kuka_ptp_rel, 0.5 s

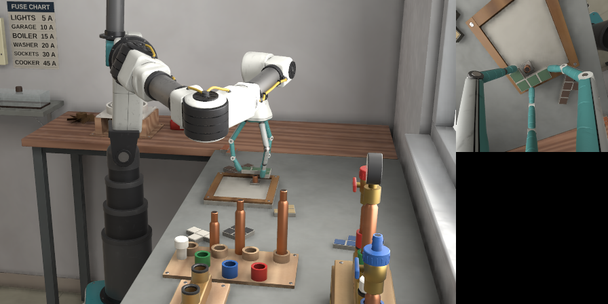R joints 67 72 -60 127 -94 98 132, 368 -260 51, 0 1 -100, -18 98 1, 67, tips 0 -44 200, 39 23 200, -26 14 200. Torso joints 316. Base. Camera -22 -1926 645, 17 94 -30, 98 -18 0

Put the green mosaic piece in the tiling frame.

PTP_REL {A1 -0.49, A2 0.02, A3 -0.22, A4 -0.02, A5 -0.52, A6 -0.48, A7 -0.08}
GRIP(52.6)
